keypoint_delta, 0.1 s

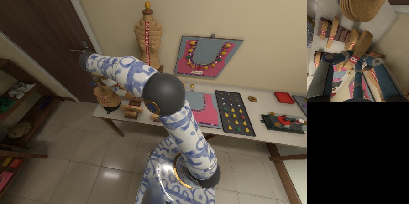R -213 474 431, 9 91 40, 14 -41 90, 12, tips 0 -22 146, 0 7 144, -10 7 142. Base. Camera 743, 0 84 53, 100 0 0

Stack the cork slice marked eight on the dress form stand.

R480471488507488534508473536t500527486i480478479m520487484 B500500500
